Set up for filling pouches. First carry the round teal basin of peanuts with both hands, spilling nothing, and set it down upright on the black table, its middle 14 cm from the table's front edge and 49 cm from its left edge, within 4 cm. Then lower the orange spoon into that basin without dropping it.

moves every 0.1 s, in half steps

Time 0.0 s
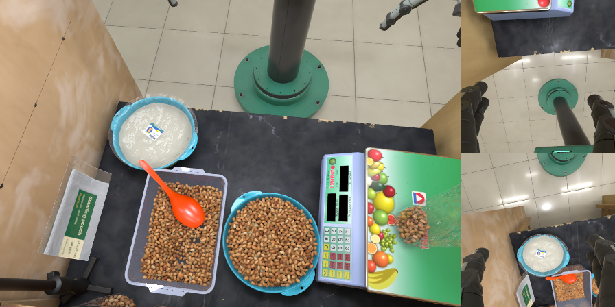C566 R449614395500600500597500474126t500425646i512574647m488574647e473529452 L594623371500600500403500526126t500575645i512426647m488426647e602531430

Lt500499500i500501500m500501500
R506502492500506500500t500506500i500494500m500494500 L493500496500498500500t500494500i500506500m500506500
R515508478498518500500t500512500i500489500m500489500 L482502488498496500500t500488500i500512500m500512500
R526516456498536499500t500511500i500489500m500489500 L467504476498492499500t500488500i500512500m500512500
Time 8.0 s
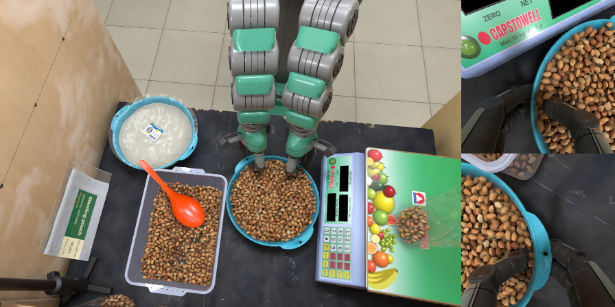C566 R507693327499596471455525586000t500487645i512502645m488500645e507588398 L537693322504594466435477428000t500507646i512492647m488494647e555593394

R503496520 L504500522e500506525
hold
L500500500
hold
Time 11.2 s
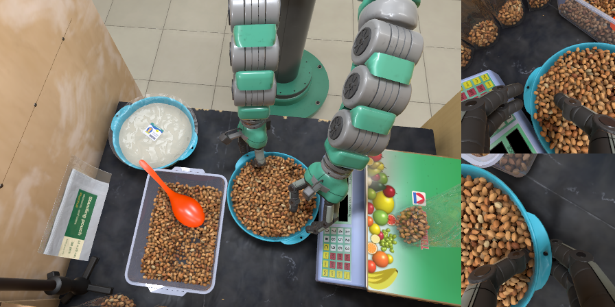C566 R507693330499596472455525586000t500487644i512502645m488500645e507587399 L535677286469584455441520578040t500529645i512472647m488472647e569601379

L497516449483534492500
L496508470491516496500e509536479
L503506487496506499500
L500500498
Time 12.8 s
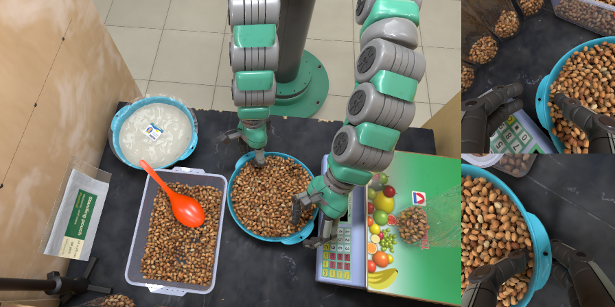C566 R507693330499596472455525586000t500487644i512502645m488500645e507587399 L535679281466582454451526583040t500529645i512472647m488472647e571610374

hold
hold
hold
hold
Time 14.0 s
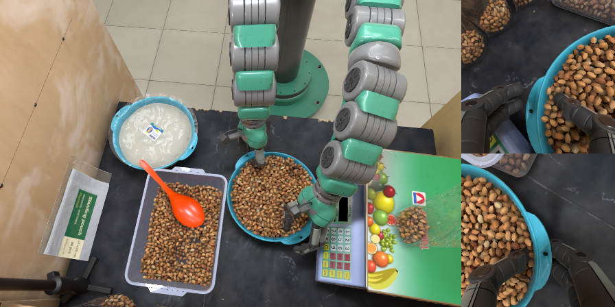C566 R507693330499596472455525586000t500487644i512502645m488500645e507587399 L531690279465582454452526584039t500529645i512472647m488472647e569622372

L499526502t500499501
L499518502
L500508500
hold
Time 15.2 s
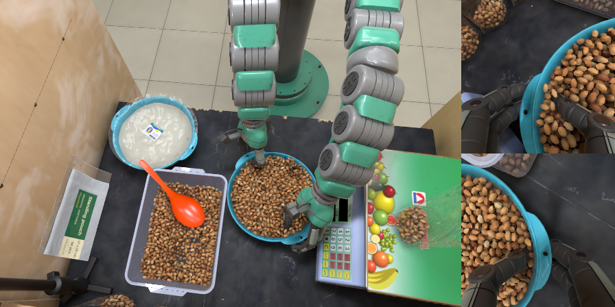C566 R507693330499596472455525586000t500487644i512502645m488500645e507587399 L531693279465582455452526584026t500524646i512477647m488485647e569624372

Lm500506500
Lt500499500m500506500
Lt500492498i500506499m500506498
Lt500483494i500513496m500511494
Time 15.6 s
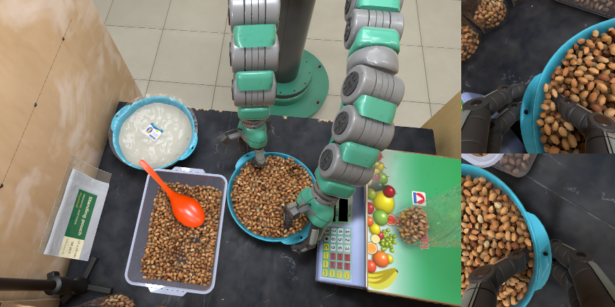C566 R507693330499596472455525586000t500487644i512502645m488500645e507587399 L531693279465582455452526584024t500524646i512478647m488488647e569624372

Lt500477491i500518494m500516492
hold
R502494500 L501496498
R502484500 L501488498
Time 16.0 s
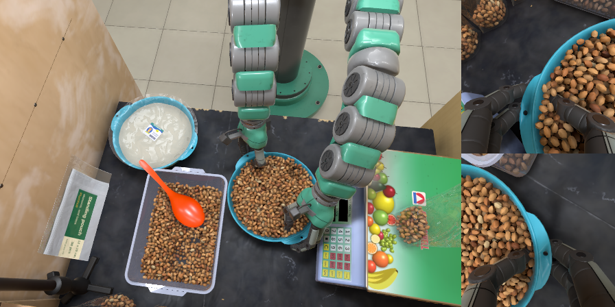C566 R507693330499596472455525586000t500487644i512503645m488500645e507587399 L531693279464582456452524584018t500520644i512480646m488490645e569625371

R504474499 L503478497
R504468499 L503466497
R504464501 L504466499
R504468501 L501470498
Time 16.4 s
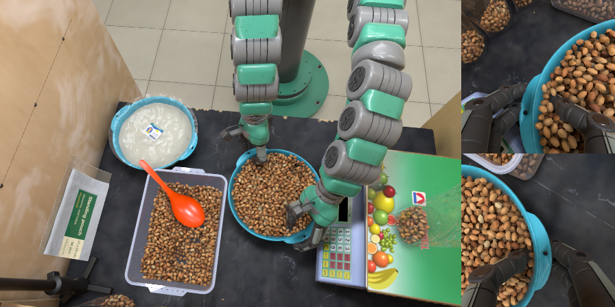C566 R508687330499596472455525586000t500487644i512503645m488500645e508583400 L532688279464582456452524584018t500520644i512480647m488490645e570622371

R502476500 L502478500
hold
hold
L500498498
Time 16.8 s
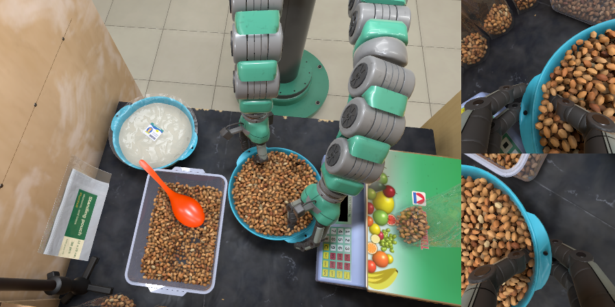C566 R508686330499596472455525586000t500487644i512503645m488500645e508582401 L532686279464582456452524584018t500520644i512480647m488490645e570620371

L500498498495498497500
L500498498493498498500
hold
R500496502502500501500
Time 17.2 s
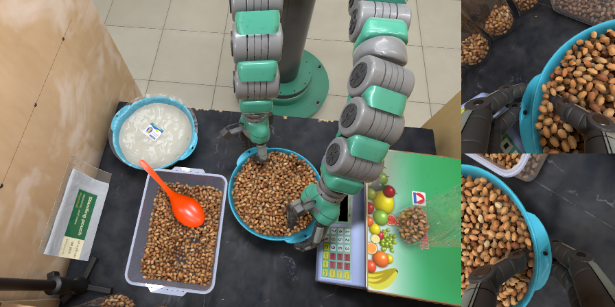C566 R508686329499596472455525586000t500487645i512503645m488500645e508582401 L532686279464582455452525584018t500520644i512480647m488490646e570619372

hold
hold
hold
hold
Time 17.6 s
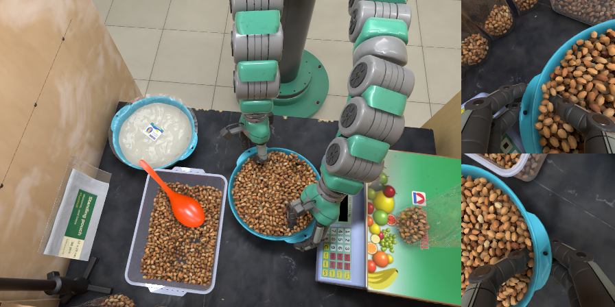C566 R508686330499596472455525586000t500487645i512503645m488500645e508582401 L532686279464582455452525584018t500520644i512480647m488490646e570619372

hold
R501484510 L500488508
R499474521 L499476519
R495460538 L497460536495498495500e490428532
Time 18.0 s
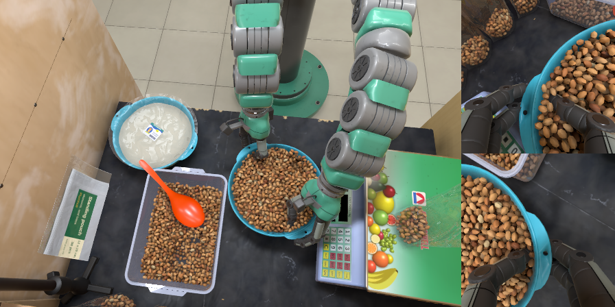C566 R508683332499596472455525586000t500487645i512503645m488500645e508580402 L532683282464582455452525584018t500520644i512480647m488490646e570614373

R493456551 L494460549
R488458565 L487456561
R486464572505500503500 L487468571
R477476580 L477478578
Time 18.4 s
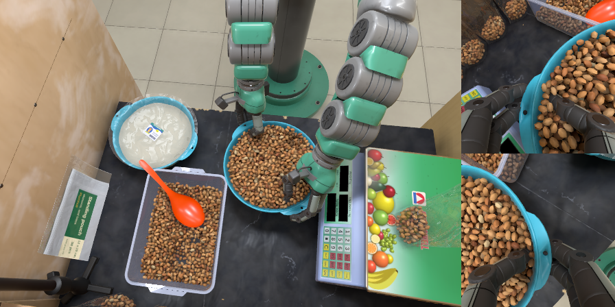C566 R505676345499596472455524586000t500487645i512503645m488500645e508569412 L529675295465582454451526584018t500520644i512480647m488490646e569596382

R472488584 L471492582
R469514580 L470516578
R473540573 L475542571497500497500
R481554548 L483556548
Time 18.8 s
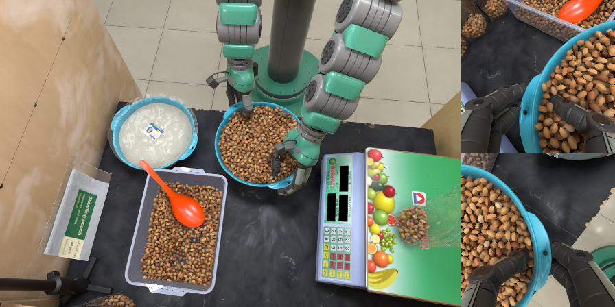C566 R500681361499596472455524586000t500487645i512503646m488500645e505564421 L523680311464582455452526584018t500520644i512480647m488490646e569588390

R490558525 L492562525
R496552509 L498556507
R500538502 L500542500
R500524500 L501526498
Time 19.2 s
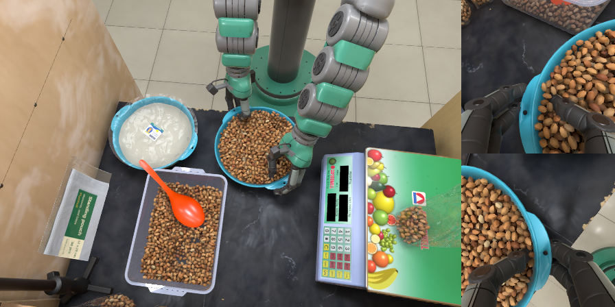C566 R499690363499596472455524586000t500487645i512503646m488500645e503571418 L523690313465582455452525584018t500520644i512479647m488490646e567594390

R500520502 L500520500
R500512502 L500512500
hold
hold
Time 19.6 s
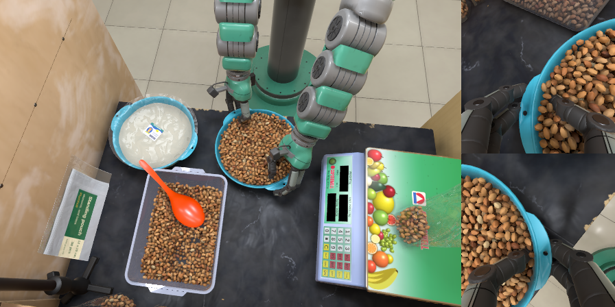C566 R499693363499596472455524586000t500487645i512503646m488500645e503573417 L523693313464582455452525584018t500519644i512480647m488490646e567596389

L500502498
hold
R500502500500500500500t500519491m500488494 L500504498500500498500
Rt500511494i500494496m500497497 Lt500488496i500511496m500507497
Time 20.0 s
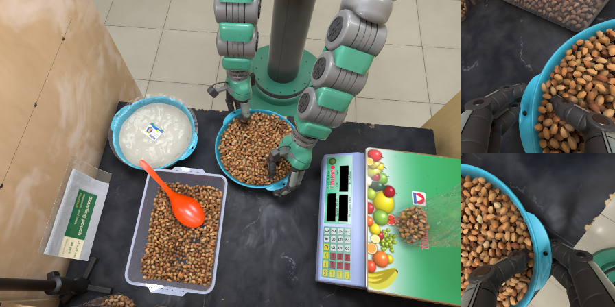C566 R499694363499596471455525586000t500487645i512502645m488500645e503574417 L522693313464582456452524584017t500519644i512480647m488490646e567597389

R500502502t500496499i500512500m500514501 L501506498t500500499i500501499m500493500
Rt500486501i500521501m500524502 L502506500t500508502i500494500m500484501
Rt500484501i500521501m500526502 Lt500510502i500493500m500483501
Rt500485501i500517501 Lt500509502i500493500m500487501
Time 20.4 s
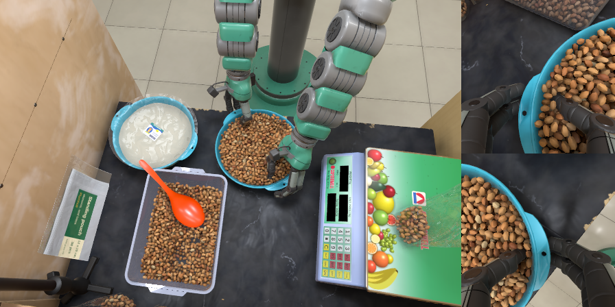C566 R499694363499596472455524586031t500474645i512521646m488523646e503574417 L523693312465582455452525584034t500526645i512474647m488475647e567597389

Rt500490501m500508501 Lt500507501i500496500m500494500
Rt500493500m500503500 Lt500505501i500499500m500499500
Rt500496500
Rt500499501
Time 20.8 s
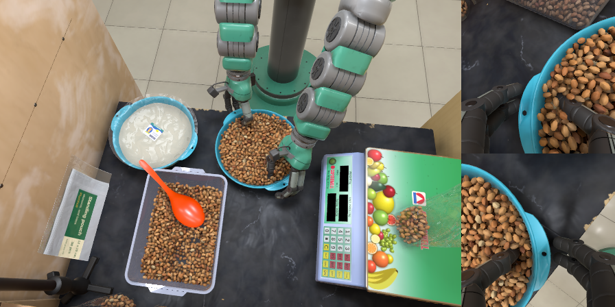C566 R499694363499596472455524586044t500466645i512528646m488528646e503574417 L523694312465582455452526584041t500531646i512472647m488472647e567597389

R500498500t500501501 L500498500
R500484500t500502500 L500486500t500501500
R500468500t500502500i500497500m500497500 L500470500
R500454500500496502500t500508499i500492500m500491500 L498452500
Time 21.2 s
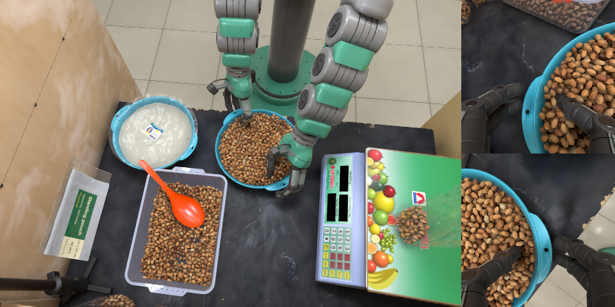C566 R499689363499596472455524586041t500468646i512526646m488526646e504571418 L523690313465582455452526584042t500531646i512472647m488473647e567595390

R498442499501490506500t500512500i500490500m500490500 L500438500t500499500
R489422490501470518500t500512500i500501500m500501500 L502418501t500498500
R479410483502452531500t500506499i500496499m500495499 L506402507
R464422474506440538500t500506498i500493499m500493499 L515394519t500498500
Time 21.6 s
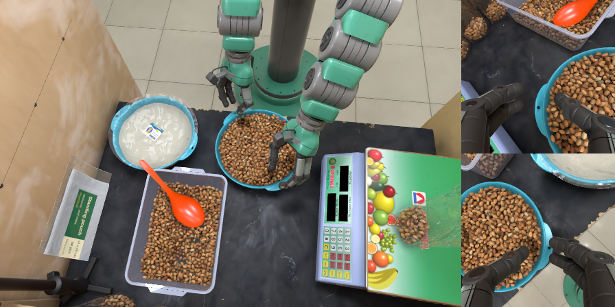C566 R497676362493596472437517576025t500480645i512522646m488522646e507562423 L523675313465582454452526584040t500530646i512472647m488473647e569583393

R453444461508438539500t500502500i500498500m500497500 L523396533
R443468455510436541500t500502500i500499500m500499500 L538412550
R441484455513438542500t500509497i500495498m500494498 L547424562
R440494453515438542500t500499501i500499501m500500501 L556442574
